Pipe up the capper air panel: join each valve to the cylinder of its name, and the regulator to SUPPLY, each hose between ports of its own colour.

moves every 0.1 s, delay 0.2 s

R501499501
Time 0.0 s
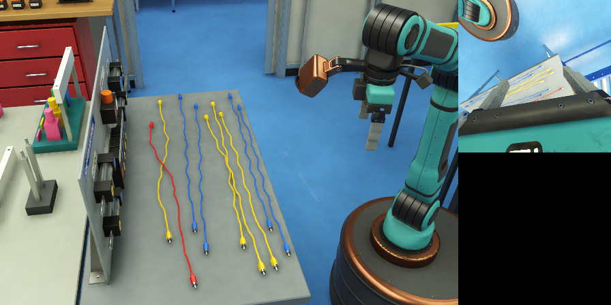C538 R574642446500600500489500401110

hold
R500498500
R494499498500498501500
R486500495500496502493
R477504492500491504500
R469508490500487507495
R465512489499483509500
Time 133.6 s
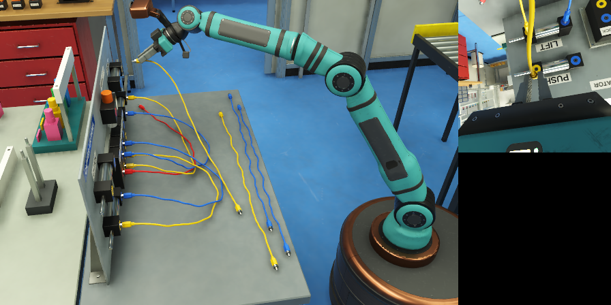C538 R418675607419557487516500401014

hold
hold
hold
hold
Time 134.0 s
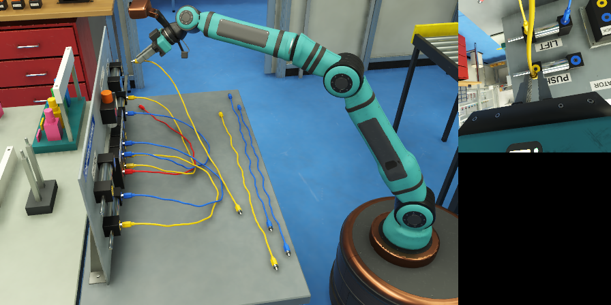C538 R418675606419558487516500401014

hold
R499501498
R496504498
R490510497
R485515496
R482514496
R483510496500500501500
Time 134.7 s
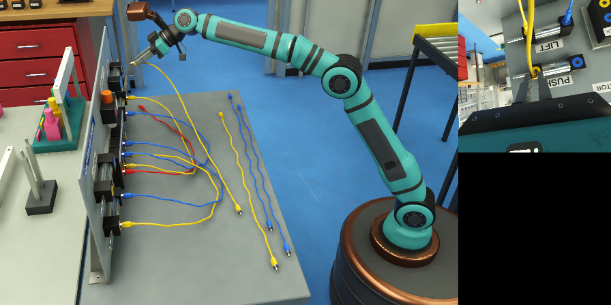C538 R415678606419558487516500401014

R486504497
R489500497
R490498497500500501500
R490499497500500502500
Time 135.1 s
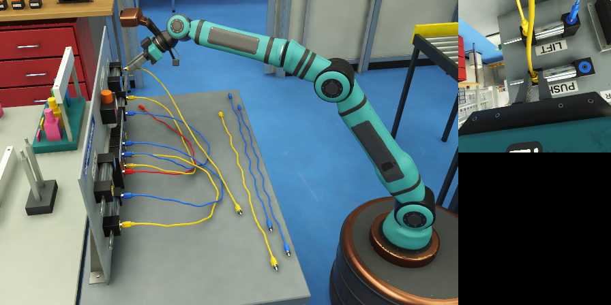C538 R409682605419557487516500401014

R487499496
R485499496
R485500496500501504500
R486500497
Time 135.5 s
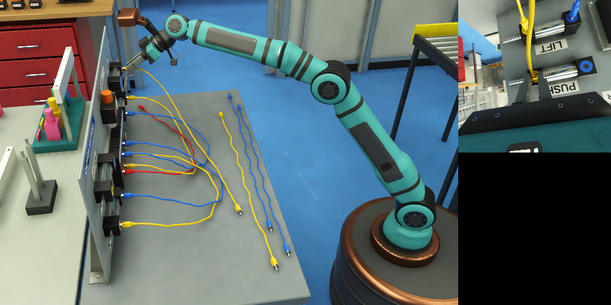C538 R408682605420558486517500401014

hold
hold
hold
R496499498500500503500
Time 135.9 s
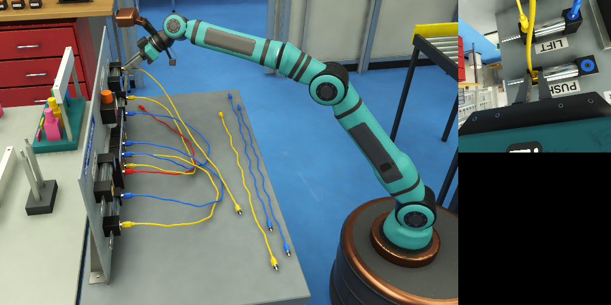C538 R407682605420558487516500401014

R503499499500500502500
R504499500500500501500
hold
hold
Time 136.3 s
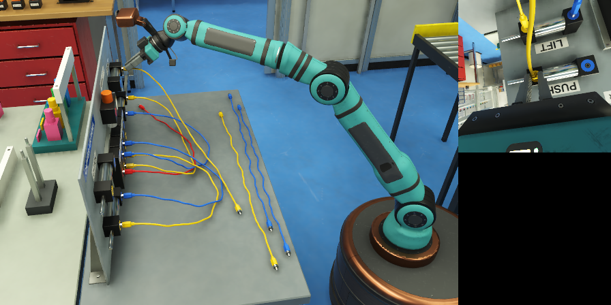C538 R407682605419557487516500401014

hold
R503498498500500500516
hold
R503498499
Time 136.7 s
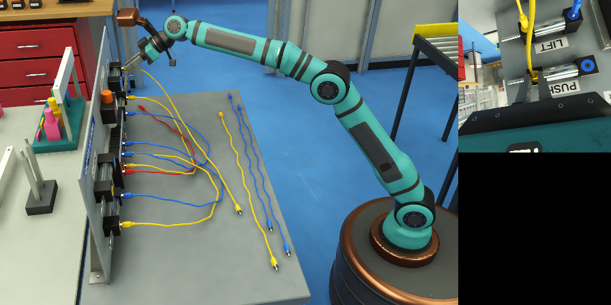C538 R407682605419557487516500401014

hold
hold
hold
hold
hold
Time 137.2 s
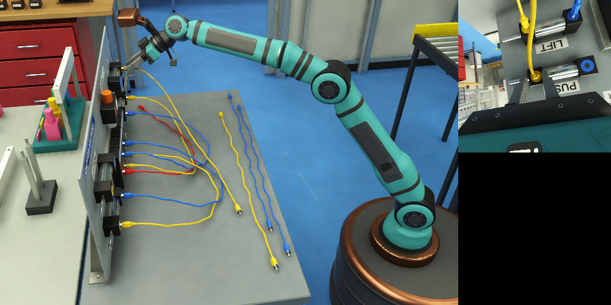C538 R407682605419557487516500401030

hold
R503497499
R509495500
R516491500
R527486499500498500500
R537483495500496500500
R545483486500492500500
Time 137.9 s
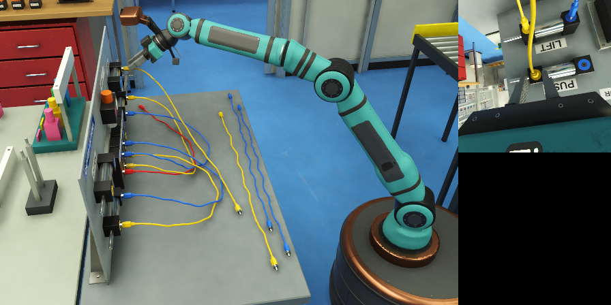C538 R411680605419557487516500401030

R550486476500487500500
R550494465500482499500
R549499458500479499500
R547504452500477499500
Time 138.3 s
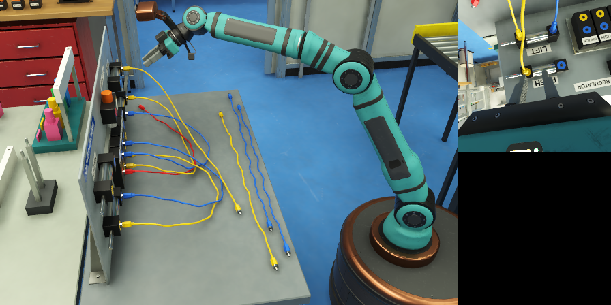C538 R426675600421557478527500404030

R545507449500477500500
R542510447500476500500
R541512446500476500500
R539513446500476499500
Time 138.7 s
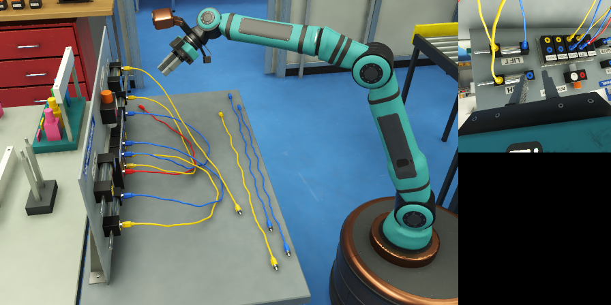C538 R442677584429557458551500414030

R539514446500476499500
R538515446500476499500
R537516445499476499500
R536516445500477499500
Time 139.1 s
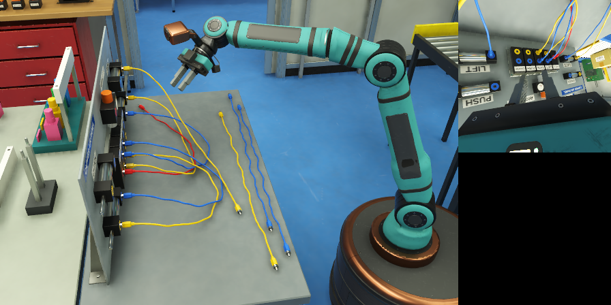C538 R456682565444557440574501432030

R536516445500477499500
R536518444500476499500
R535519445499476499500
R534519445499476500500
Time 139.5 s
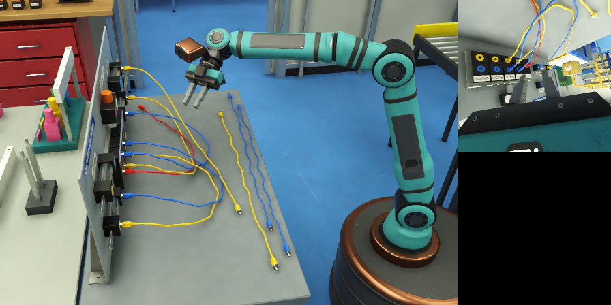C538 R469688546463557427589501455030

R535519445500476500500
R534520445500476500500
R534522445500476499500
R533523445500476499500
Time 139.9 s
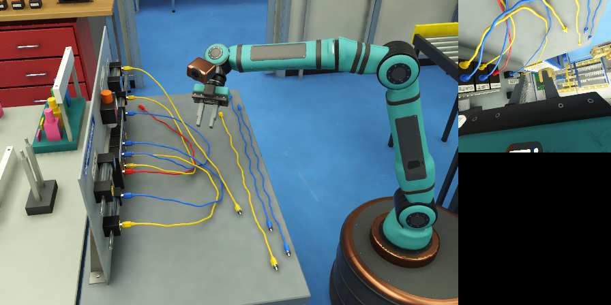C538 R481695527485557419598501482030

R533524445500477499500
R532526446500477499500
R531528447500478499500
R529531451500482499500
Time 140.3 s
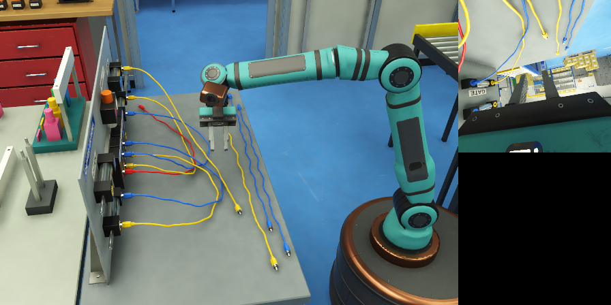C538 R493703507508557418599501510030

R527533455500487500500
R522531465500492500500
R516526475
R509517487
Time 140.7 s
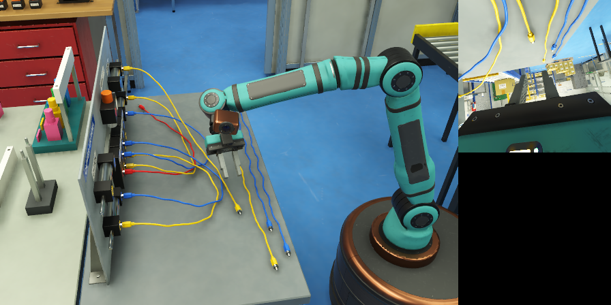C538 R502715490525557422595500530030

R505509495
hold
hold
hold
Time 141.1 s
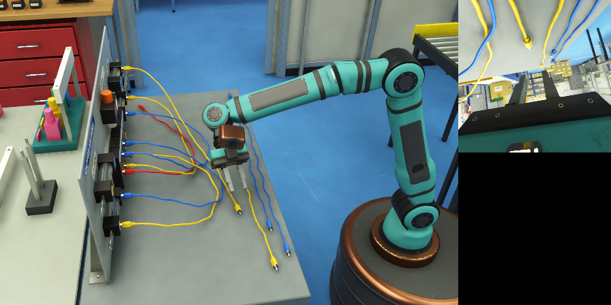C538 R505721485526557422595500532030

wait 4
R501499501
hold
hold
R501501501
R501506501500500500497
R501516501
R500527500500501500500
R500532499
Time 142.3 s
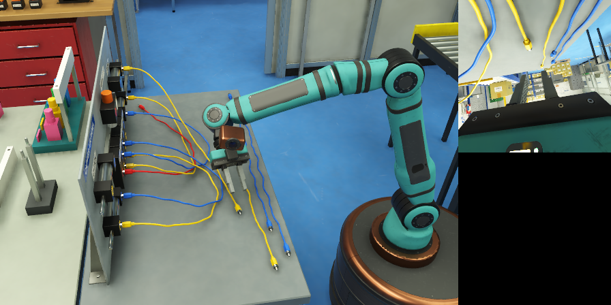C538 R506722486526557422595500532027

R501532499
R501526500
R502520501
R501512501
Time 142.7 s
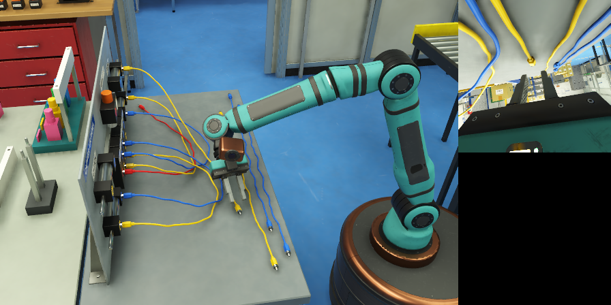C538 R505733485526557422595500532027

hold
R501501500
hold
R501499501500500500473
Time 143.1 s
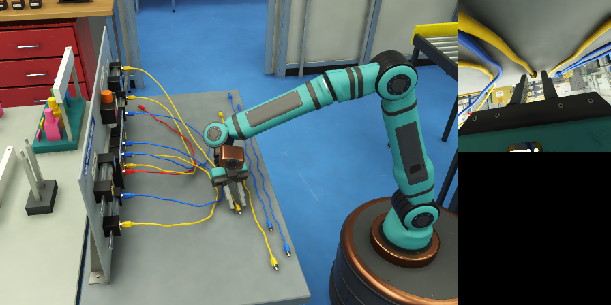C538 R505738485526557422595500532027

R501499501
hold
hold
hold
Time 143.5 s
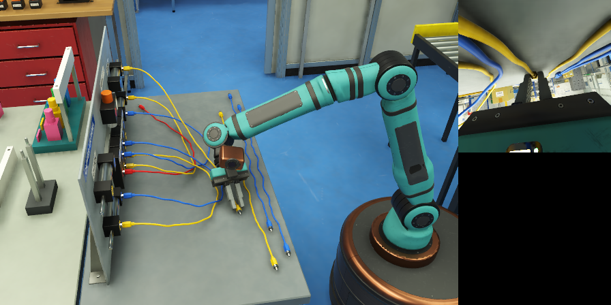C538 R505739485526557422595500532014

hold
R501498500
R501496500
R501490500500501500500
R501482501500502500500
R500472504500506500500
R499464507500511500500
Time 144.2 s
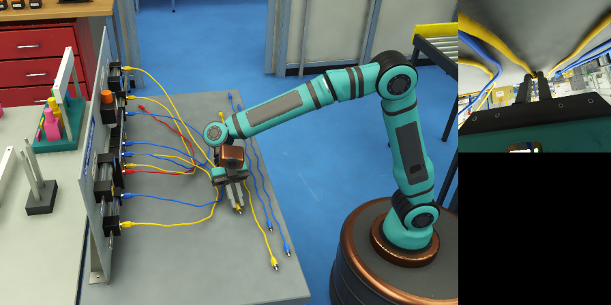C538 R505737485526557422595500531014

R496460512500516501500
R493460518500520501500
R488464524499522501500
R484470529499524500500
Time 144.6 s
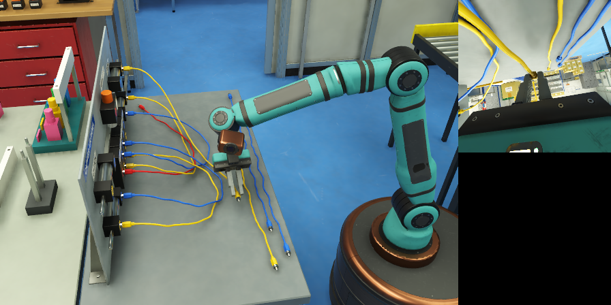C538 R504725488514558419598500517014

R480476532500524500500
R478479533500524500500
R475483533500524501500
R473486533500524501500
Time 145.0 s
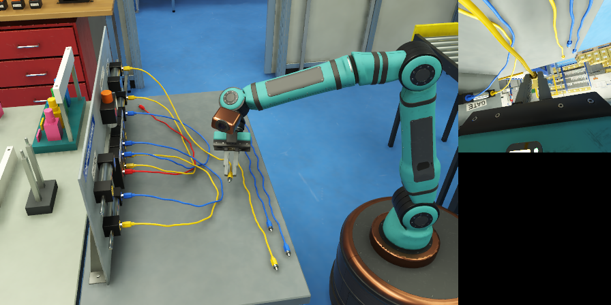C538 R498715498491557418599499489014

R471489533501524501500
R470490532501524500500
R469491530501524501500
R468493529500524501500
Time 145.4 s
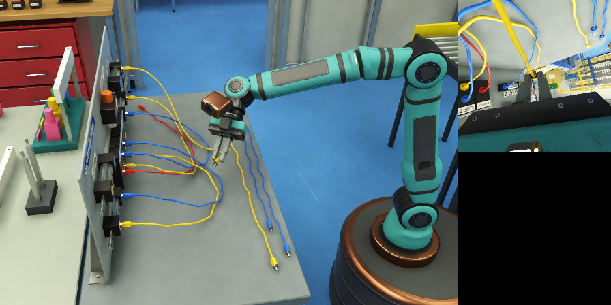C538 R488710510468557424592499461014

R466494529500524501500
R465495528501524500500
R464496526501524500500
R463496524501523501500
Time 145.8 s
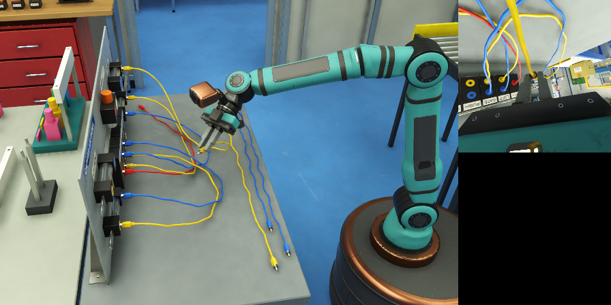C538 R476708520448557436577499436014

R462498523501523501500
R461499522501524501500
R460499521500524501500
R459499519500524501500
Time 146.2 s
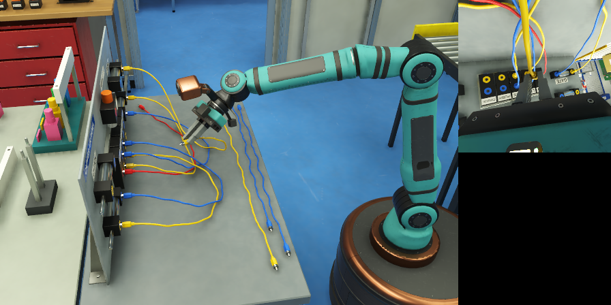C538 R463707529432557454556499417014

R457501518501523501500
R454503516501521500500
R451504514501517501500
R450506511501512501500
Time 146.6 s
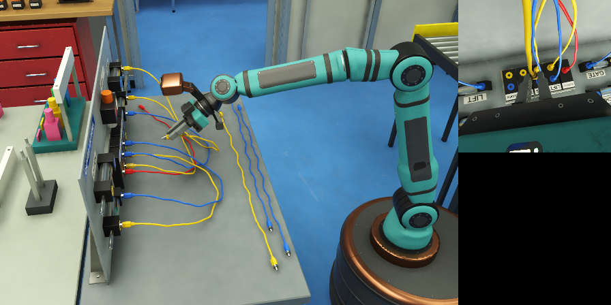C538 R448708536422557475530499405014

R458506507501507501500
R470505504
R484502502
R493500500
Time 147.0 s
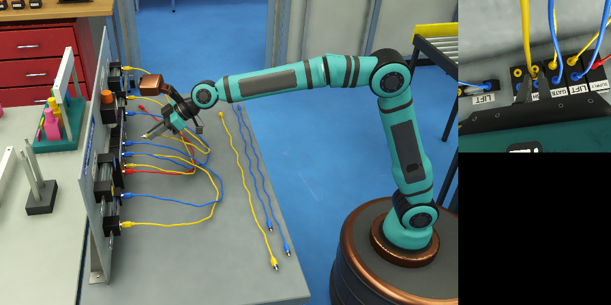C538 R431710540419557487516500401014

hold
hold
hold
hold
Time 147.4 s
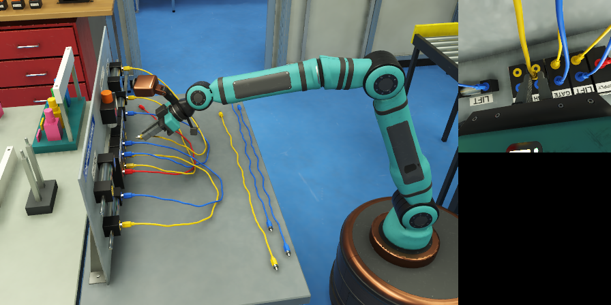C538 R428711540419557487516500401014

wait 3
R499501500
R496504500
R490511499
R486515498
